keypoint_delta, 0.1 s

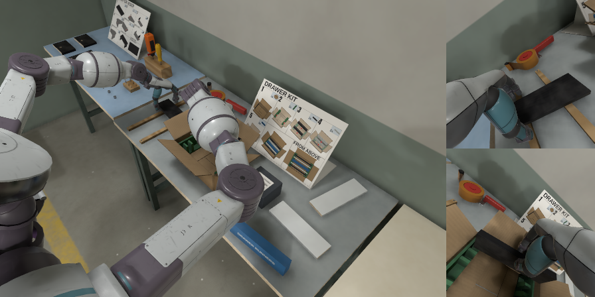R -9 850 958, 7 99 -10, 76 1 65, 10, tips 21 42 153, 29 72 154, 6 73 154. L -293 948 1270, 2 100 -2, -77 0 -64, 89, tips 21 -3 153, 30 -112 155, 6 -113 154. Base. Camera 1009, 0 71 70, 100 0 0

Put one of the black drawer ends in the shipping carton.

R497511501509499507493499494t501523492i500485494m501491496 L500500500t500500500i500500500m500501500 B500500500
